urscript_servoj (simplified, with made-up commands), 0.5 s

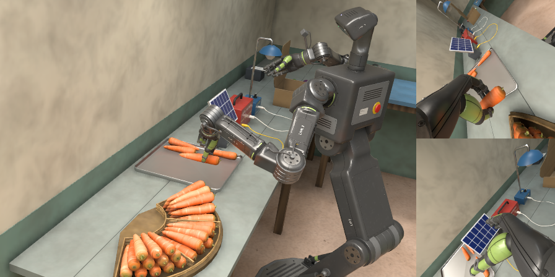R joints 82 33 -63 138 -133 91 -30, 416 10 388, 30 82 -49, 86 -45 -24, 96, tips 15 -12 123, 21 106 124, 4 106 125, -13 107 122, -28 104 102. L joints -47 47 64 114 96 -85 -72, 243 497 162, 16 16 -97, -57 82 4, 25, tips 14 -27 124, 24 -69 125, 6 -66 125, -10 -43 56, -22 -42 51. Torso joints 463. Base. Camera -881 1528 915, 67 -62 -41, -64 -76 9
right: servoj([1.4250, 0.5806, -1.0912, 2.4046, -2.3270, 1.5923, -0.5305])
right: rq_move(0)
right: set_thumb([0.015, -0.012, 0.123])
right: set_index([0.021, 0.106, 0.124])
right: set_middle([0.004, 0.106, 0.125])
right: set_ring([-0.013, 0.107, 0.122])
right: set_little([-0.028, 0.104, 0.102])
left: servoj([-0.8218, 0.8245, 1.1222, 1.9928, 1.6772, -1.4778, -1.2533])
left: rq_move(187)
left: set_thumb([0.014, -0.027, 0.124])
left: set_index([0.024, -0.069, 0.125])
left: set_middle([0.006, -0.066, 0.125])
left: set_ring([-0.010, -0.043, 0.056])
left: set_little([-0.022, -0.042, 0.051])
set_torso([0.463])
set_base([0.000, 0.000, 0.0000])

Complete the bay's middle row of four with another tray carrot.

right: servoj([1.4268, 0.5802, -1.0900, 2.4042, -2.3251, 1.5935, -0.5305])
left: servoj([-0.8832, 0.7257, 1.3434, 1.8180, 1.5879, -1.6855, -1.5164])
left: rq_move(226)
left: set_thumb([0.015, -0.040, 0.121])
left: set_index([0.023, -0.062, 0.123])
left: set_middle([0.006, -0.061, 0.124])
left: set_little([-0.021, -0.041, 0.051])
set_base([0.000, 0.000, 0.0001])
